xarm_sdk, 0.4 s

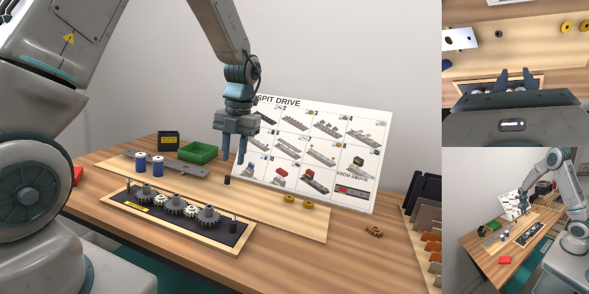R 531 -83 975, 0 -1 -100, 0 -100 1, 32. Base. Camera -69 -311 1220, 87 38 -32, 43 -90 9
arm.set_servo_cartesian([531.2, -83.0, 975.4, 179.6, -0.1, 0.0])
arm.set_gripper_position(250)
base.move(0.0, 0.0, 0.0)

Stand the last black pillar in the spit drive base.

arm.set_servo_cartesian([603.0, -45.7, 934.9, 179.7, -0.5, 0.1])
